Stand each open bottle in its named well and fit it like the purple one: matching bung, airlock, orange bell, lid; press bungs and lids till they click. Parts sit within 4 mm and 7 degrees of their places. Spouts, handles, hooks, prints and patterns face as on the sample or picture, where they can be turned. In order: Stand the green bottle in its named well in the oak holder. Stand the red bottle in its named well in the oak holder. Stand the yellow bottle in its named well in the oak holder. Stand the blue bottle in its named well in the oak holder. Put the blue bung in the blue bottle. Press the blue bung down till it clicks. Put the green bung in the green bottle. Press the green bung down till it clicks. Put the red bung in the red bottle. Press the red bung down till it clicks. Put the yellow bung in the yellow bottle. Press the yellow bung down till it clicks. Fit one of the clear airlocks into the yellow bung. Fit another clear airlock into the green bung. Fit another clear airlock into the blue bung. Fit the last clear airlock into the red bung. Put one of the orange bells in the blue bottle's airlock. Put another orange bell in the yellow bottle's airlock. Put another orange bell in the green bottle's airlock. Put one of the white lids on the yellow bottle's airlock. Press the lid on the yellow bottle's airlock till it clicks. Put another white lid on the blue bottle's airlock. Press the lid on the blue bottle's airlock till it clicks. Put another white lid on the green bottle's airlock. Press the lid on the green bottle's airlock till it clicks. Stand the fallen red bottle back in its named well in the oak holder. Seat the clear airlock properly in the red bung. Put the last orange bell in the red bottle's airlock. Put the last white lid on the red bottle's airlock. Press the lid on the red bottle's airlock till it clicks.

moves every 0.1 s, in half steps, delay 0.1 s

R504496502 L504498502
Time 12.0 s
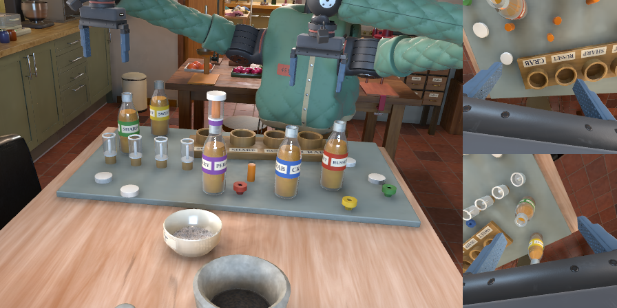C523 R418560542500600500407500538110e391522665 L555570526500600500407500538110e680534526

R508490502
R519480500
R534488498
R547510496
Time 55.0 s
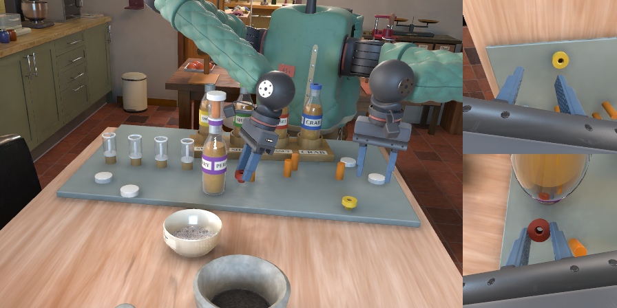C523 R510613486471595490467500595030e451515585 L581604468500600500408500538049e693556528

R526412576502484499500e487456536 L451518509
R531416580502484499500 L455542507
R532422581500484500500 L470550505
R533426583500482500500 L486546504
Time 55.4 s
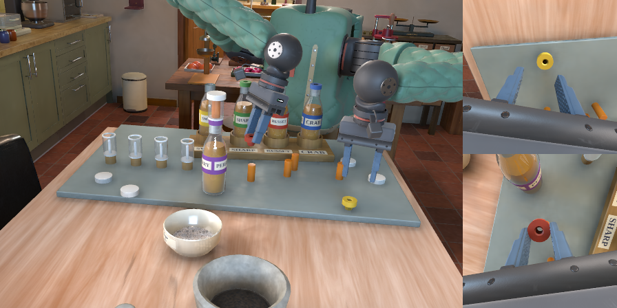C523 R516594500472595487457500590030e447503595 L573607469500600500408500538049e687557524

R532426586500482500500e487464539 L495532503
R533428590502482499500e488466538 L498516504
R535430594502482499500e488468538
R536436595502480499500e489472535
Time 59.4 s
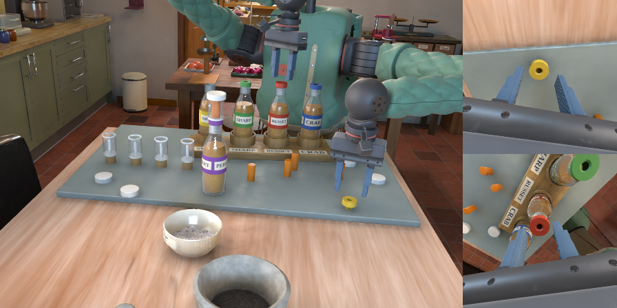C523 R537570553500600499426500567040e430495617 L571615469500600500408500538049e686560523

hold
R499496503500500500460
hold
hold
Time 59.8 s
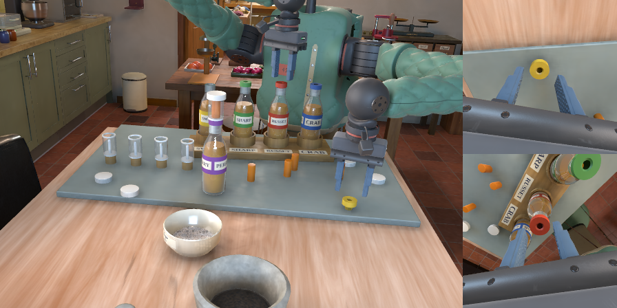C523 R537570553500600500426500567038e430496617 L571614469500600500408500538049e686560523

hold
hold
hold
R499500503
R499506503
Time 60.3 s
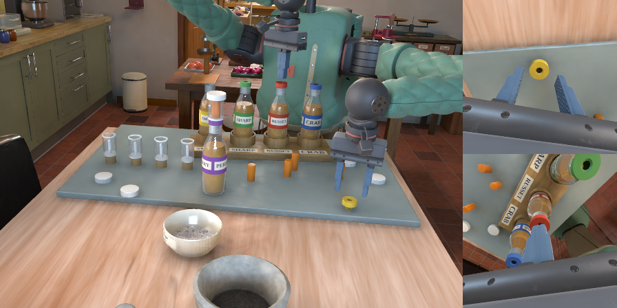C523 R537570553500600500426500567000e430496617 L571615469500600500408500538049e686560523

R498514504
R498516504
R498516504
R499516503
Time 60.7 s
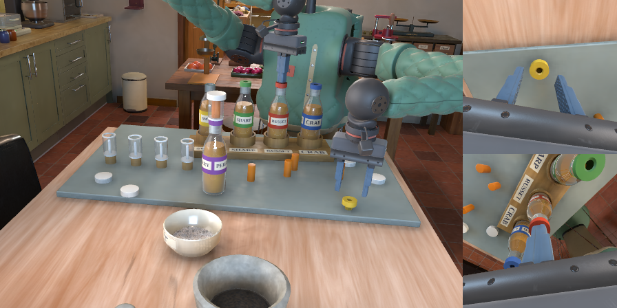C523 R537573553500600500426500567000e429497616 L571615469500600500408500538049e686560523

R500520504
R500526504
R499528503
R499532503
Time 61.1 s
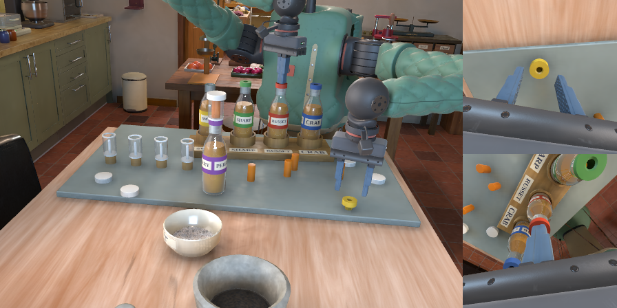C523 R537574553500600499426500567000e429497616 L571614469500600500408500538049e686560523

R499536503
hold
hold
R498514504e502510492 L500508500
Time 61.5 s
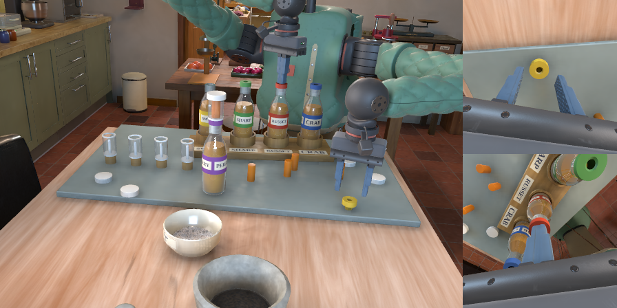C523 R537574553500600499426500567000e429498615 L571615469500600500408500538049e685560523

R497492502e502502499 L501520502
R486468500e494500509 L501526502
R467448497e483500518 L500520504
R438450491e466508528 L500514507
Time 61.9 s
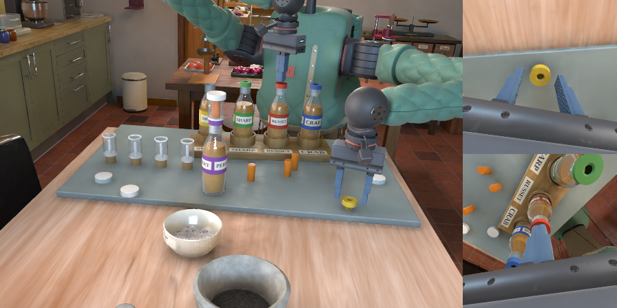C523 R535571552500600500426500567000e429497617 L571620468500600500408500538049e686562523

R414466483500500500540e455522530 L498508508497500499474
R395488476500500500540e449536532 L498504504
R390504472500500500540e450542529
R391516469500500500540e452544525
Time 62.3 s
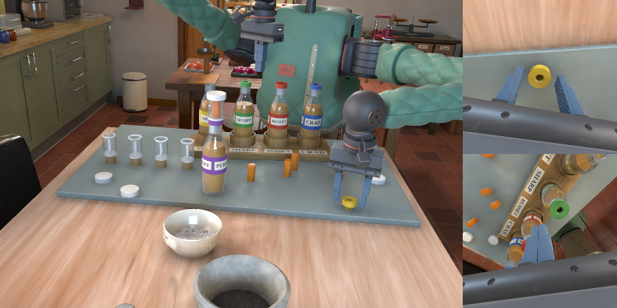C523 R518565548500600500426500567010e420499625 L571622469500600499408500538049e686563523

R395518471500500500530e457544522
R396522473e459546521
R394524474e462546522 L499492506
R394524474e465542519 L495474508
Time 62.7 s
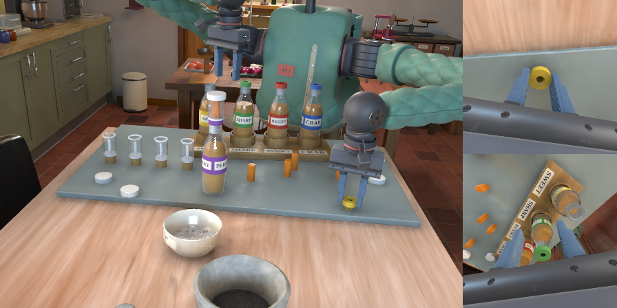C523 R496570541501600501426500567051e410507633 L571622469500600499408500538031e686563523

R394524474e468542517 L487452513500500500490
R394526474e472542512 L472440527
R394526474e476540510 L458440543
R394528474e479538508 L443438559
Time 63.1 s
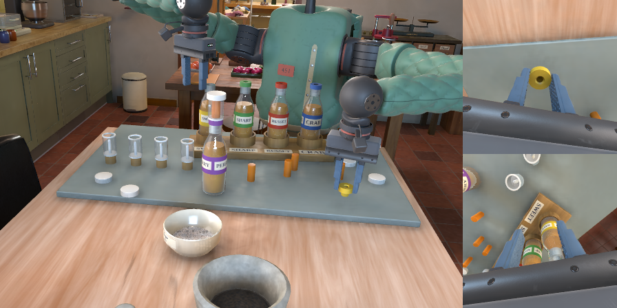C523 R474575535501600501426500567051e403515639 L568613473500600499408500538031e685560523

R394530474e480538505 L430440572
R393530472e482538502 L422442579
R396530473e486536497 L421444578
R396534473e488538496 L422448579
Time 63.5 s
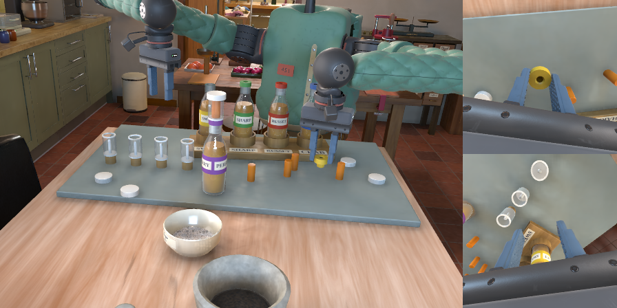C523 R452582529501600501426500567051e398522643 L553601487500600499408500538031e677554520

R401534474e490536492 L424450578
R409536474e493534488 L424450578
R415542477e494532483 L422450579e421468486
R430544482 L424450578
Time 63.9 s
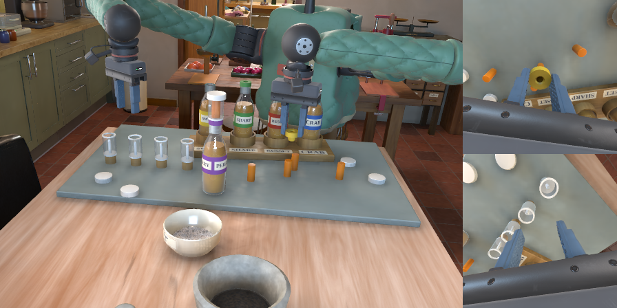C523 R432590523501600500426500567051e395528645 L537592502500600499408501538031e664548517

R447546486 L424448578
R469540491 L427448579
R485532495 L427448579e409470493
R497516499 L427448576e411468497
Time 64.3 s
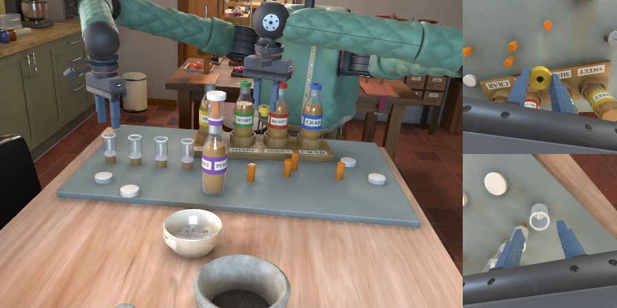C523 R422599520501600501426500567051e393533644 L521581518500600499407501538031e649540515

L425448577e408466501
L427450576e408470503
L427450579e403472506
L425452580e400472510
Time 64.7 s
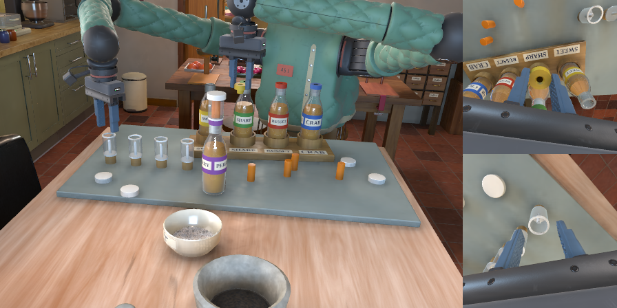C523 R422601520501600500426500567051e393534644 L506572533500600499407501538031e632532516

L425462577e400476513
L434480567e413488512
L444498558e425500509
L466516540e447512502
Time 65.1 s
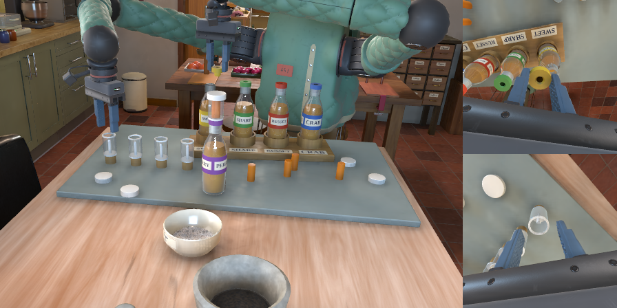C523 R421601520501600500426500567051e393534644 L490566548501600499408501538031e614525518

L482522523
L496516509
L500506504
hold
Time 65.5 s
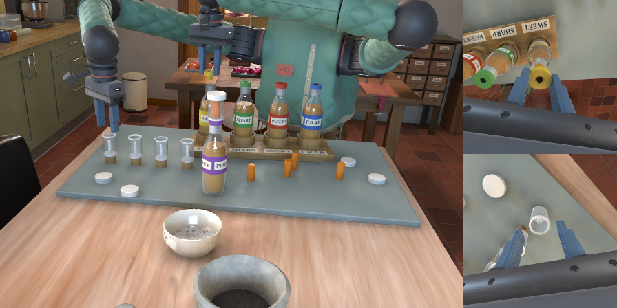C523 R422601520501600500426500567051e393534644 L486570552500600499407500538031e607526519

hold
hold
hold
R506496501 L507496500
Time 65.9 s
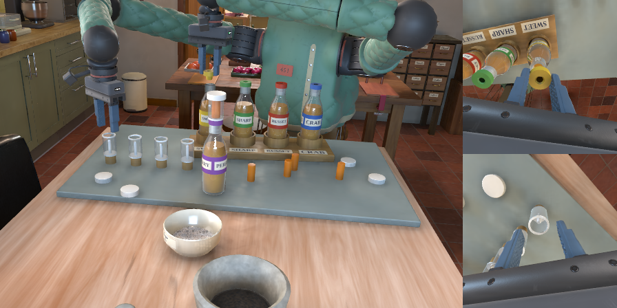C523 R421601520501600500426500567051e393534644 L486570552500600499408500538031e607526519

R507496500 L509496499
hold
hold
hold
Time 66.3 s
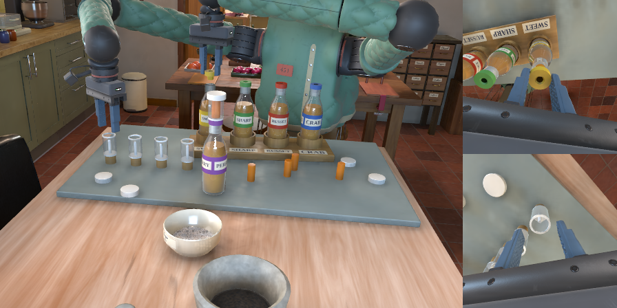C523 R422601520500600500426500567051e393534644 L487570552500600499408500538031e608526519

L501508502
L501516502
L504522502
L504520502
L504524502
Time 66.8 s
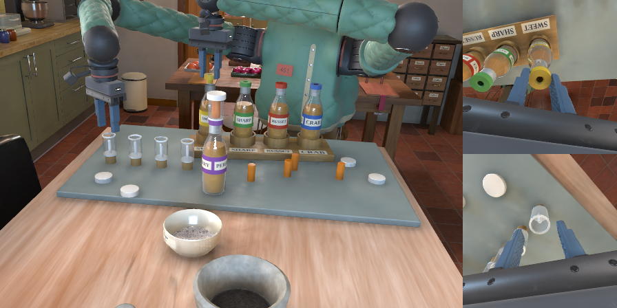C523 R422601520501600500426500567051e393534644 L487573552500600499408500538031e608527518

L504524502
hold
L503510501502500499510
L503506501502500499509
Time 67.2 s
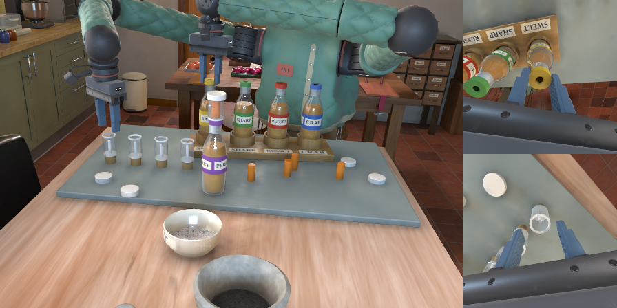C523 R422601520501600500426500567051e393534644 L487576552500600499408500538031e608529518

hold
hold
L505490504
L503472505
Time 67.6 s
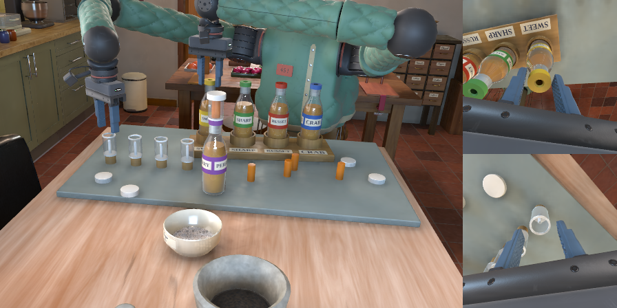C523 R422601520501600500426500567051e393534644 L487577552500600500408500538040e608530517

L502456503
L502460503
L504480502
hold
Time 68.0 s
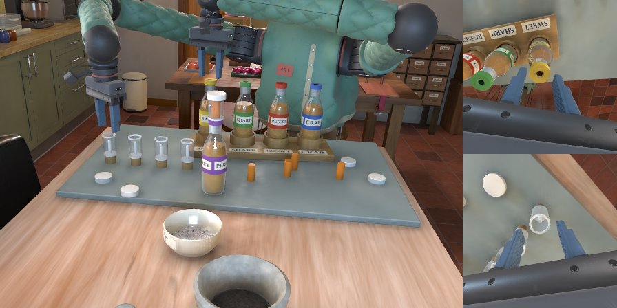C523 R422601520501600500426500567051e393534644 L487571553500600500408500538040e607527518

hold
L503496501500500500460
hold
hold
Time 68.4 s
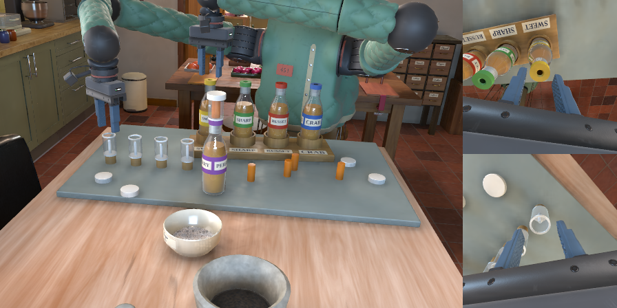C523 R422601520501600500426500567051e393534644 L487571552500600500408500538040e608527518

hold
hold
hold
L503502501e494506499
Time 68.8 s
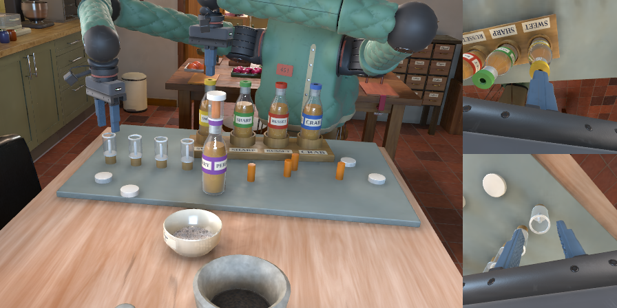C523 R422601520501600500426500567051e393534644 L487570552500600500408500538000e607527518

L503510501
L504516502
L504518502
L503516501
